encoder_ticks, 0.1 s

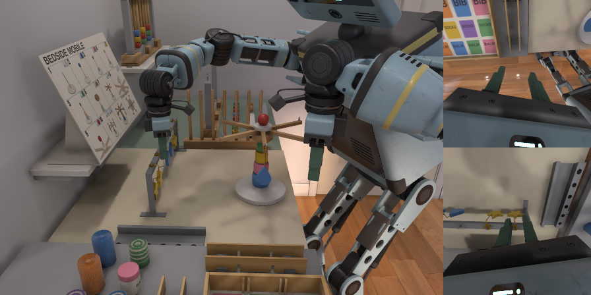R joints 128 13 -113 59 -69 79 51, 633 -118 196, 0 1 -100, 16 99 1, 23. L joints 123 63 -74 119 -76 107 -162, 413 301 316, 0 0 -100, -65 -76 1, 50. Torso joints 407. Base. Camera 806 801 653, -33 -84 -43, -93 36 -1
3505,2198,764,2723,1259,2945,2625,23,3448,2765,1203,3405,1182,3266,204,50,407,0,0,2048

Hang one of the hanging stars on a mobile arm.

3487,2188,753,2676,1263,2937,2726,23,3448,2765,1203,3405,1182,3266,204,50,407,0,0,2048
